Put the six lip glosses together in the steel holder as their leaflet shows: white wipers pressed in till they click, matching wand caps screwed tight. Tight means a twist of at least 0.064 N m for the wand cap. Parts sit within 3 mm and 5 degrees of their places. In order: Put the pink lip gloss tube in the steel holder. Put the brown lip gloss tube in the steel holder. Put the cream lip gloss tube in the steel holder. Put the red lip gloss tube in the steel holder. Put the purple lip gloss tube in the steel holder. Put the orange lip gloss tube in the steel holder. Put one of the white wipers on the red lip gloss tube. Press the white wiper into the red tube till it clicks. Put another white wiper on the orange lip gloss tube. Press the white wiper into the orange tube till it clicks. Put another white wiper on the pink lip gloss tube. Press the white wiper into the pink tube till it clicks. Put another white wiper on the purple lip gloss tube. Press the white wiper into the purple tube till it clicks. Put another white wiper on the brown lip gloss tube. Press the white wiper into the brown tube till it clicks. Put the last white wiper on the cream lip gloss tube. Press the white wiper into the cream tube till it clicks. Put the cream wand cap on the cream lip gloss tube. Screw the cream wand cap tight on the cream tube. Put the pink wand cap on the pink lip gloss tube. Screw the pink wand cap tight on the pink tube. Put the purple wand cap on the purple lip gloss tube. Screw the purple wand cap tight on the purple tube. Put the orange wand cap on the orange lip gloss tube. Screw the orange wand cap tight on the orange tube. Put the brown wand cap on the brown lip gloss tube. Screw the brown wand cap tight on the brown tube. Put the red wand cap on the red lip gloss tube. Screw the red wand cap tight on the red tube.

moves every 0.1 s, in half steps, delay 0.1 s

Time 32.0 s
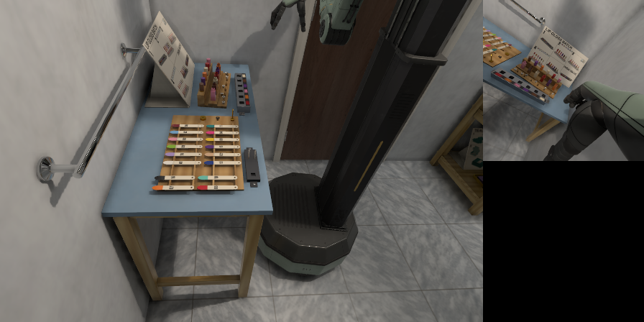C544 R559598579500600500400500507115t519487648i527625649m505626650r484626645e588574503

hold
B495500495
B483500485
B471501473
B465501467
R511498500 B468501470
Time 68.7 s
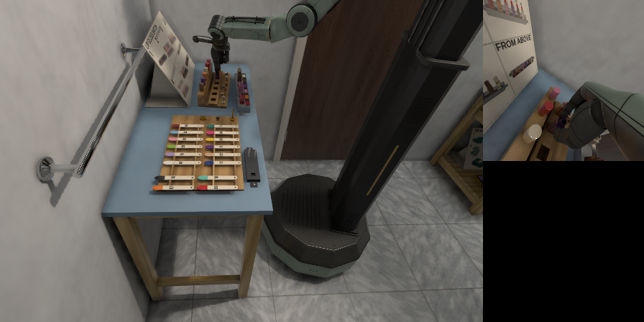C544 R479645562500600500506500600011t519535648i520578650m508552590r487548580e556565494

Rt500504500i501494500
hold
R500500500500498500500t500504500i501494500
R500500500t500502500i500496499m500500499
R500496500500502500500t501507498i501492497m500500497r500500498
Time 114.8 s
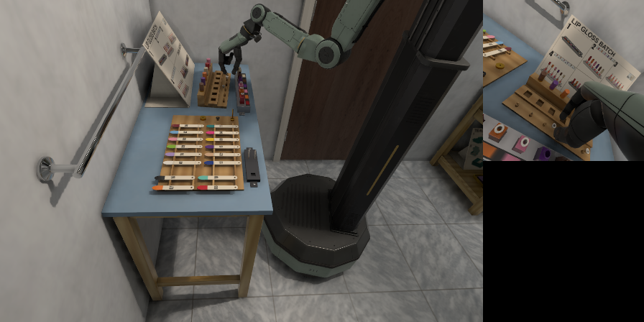C544 R493637541501600499400501507009t520537649i521576651m508553590r486548580e586588487

R482506508501552503500
R485508505502550501500
R488510504502550501500
R490512504502548501500
R492514503502548501500
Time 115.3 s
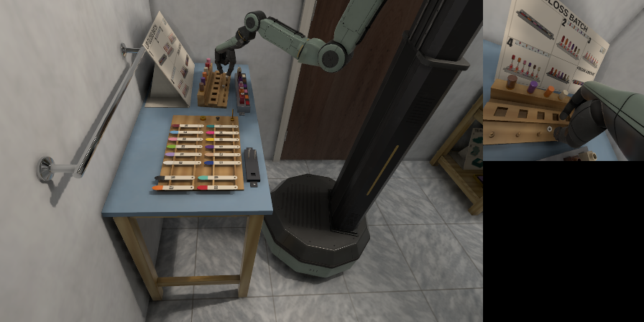C544 R488639542500600499416501553009t520537649i521576651m508553590r486548580e587589483

R495514502502548501500
R497516501503548499500
R497516501503548499500
R497518501500550500500
R498520499500552500500
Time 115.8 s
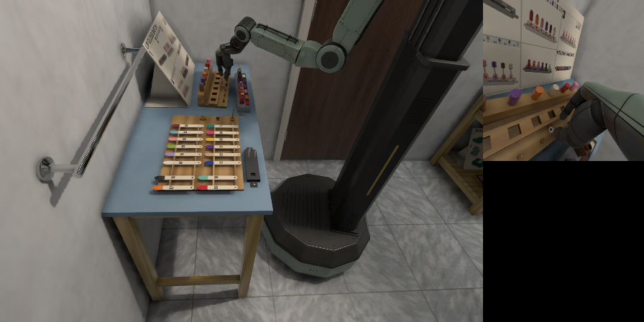C544 R487643543500600500449500586009t520537649i521576651m508553590r486548580e584588481

R499522497501552498500
R500520500501554498500
R500518500500550500500
R498516499500540500500
R500510500501524498500
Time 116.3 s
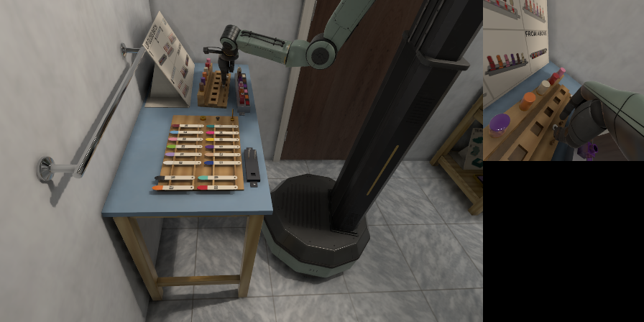C544 R487649543499600500496500600009t520537649i521576651m508553590r486548580e574586482

hold
hold
hold
R500512500500504500500
R500526500498506499500
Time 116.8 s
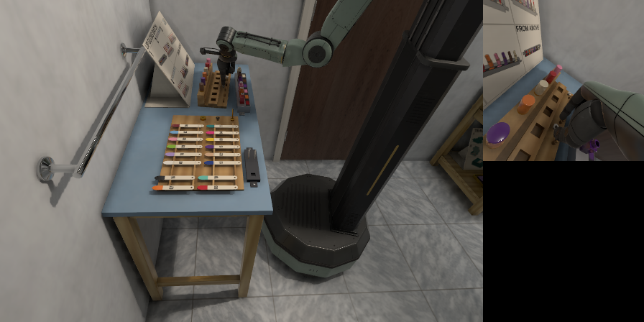C544 R487650543500600500503500600009t520537649i521576651m508553590r486548580e571585483

R500528500498506499500
R500520500
R500510500
R500504500
hold
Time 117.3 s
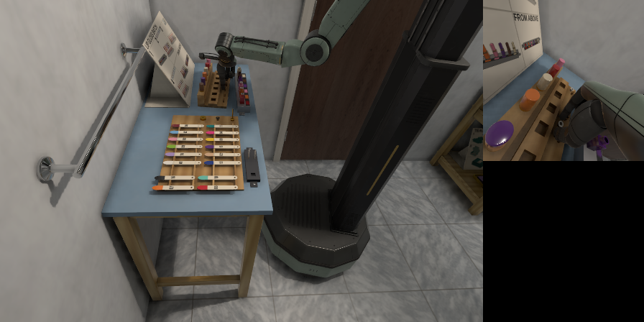C544 R487655543500600499506500600008t520537649i521575650m508553590r486548580e569584483

Ri499500500
Rt500502500i500497500
Ri500498500
Rt500503499i500497499m500500499r500500499
Rt500503499i500498499m500500498
Rr500500498
Rt499500500m500500501r500500501
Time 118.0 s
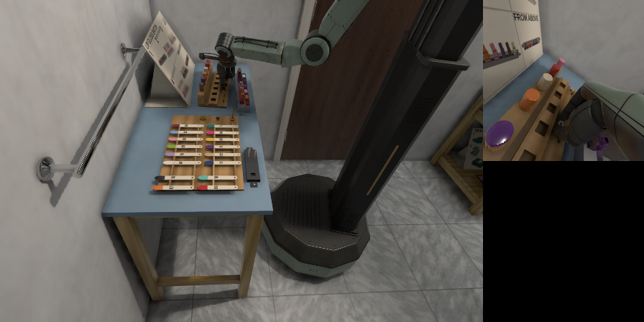C544 R487655543500600499506500600003t520540648i521572650m508553589r486548579e569584483

Rt500499500i500501500r500500501
Rm500499500
Rr500500499
Rm500500498
hold
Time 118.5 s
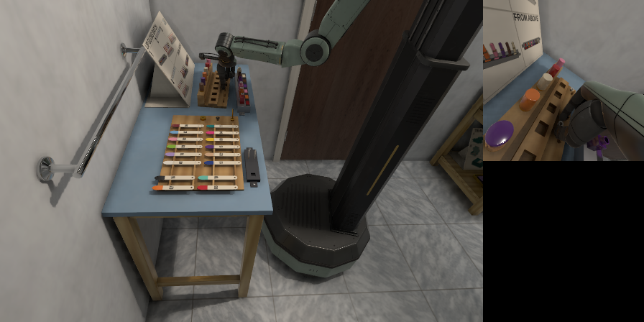C544 R487655543500600499506501600004t520540648i521572650m508553588r486548579e569584483

Rr500500499
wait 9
Rt500501500i500499500m500500499
Rt500502500i500498500m500500498r500500498
Rm500500497r500501498
Rr500501498
Rt500502500i500499500m500500498r500501498
hold
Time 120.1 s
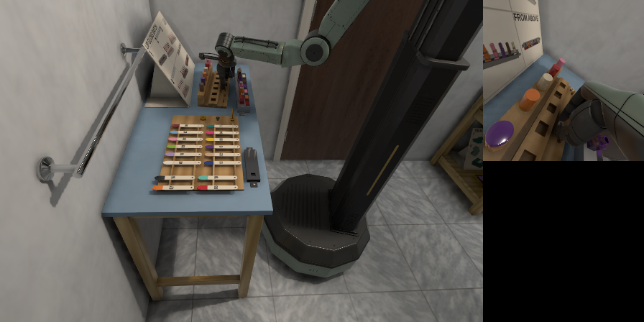C544 R487655543500600499506501600002t520541648i521571650m508553585r486549576e569584483

Ri500498500r500500499
hold
R500496500
R500482500
R500464500r500500501
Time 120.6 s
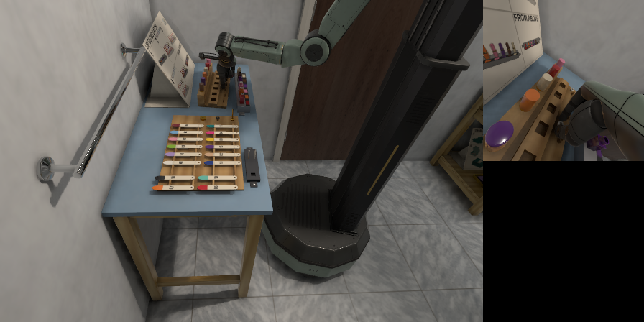C544 R487655543500600499506500600001t520541649i521571650m508553584r486550574e569584483

R500444500m500500501
R504432500502502501500
R517436496507510499500m500500502r500499501
R530450491512518496500
R538472488517524496500i500499500r500499501
